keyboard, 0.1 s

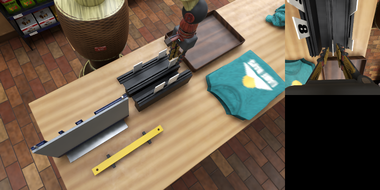R 196 715 489, -1 100 0, -54 0 84, 28. Camera 1627, 5 92 39, 100 -6 0

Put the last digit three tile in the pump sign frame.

> f1
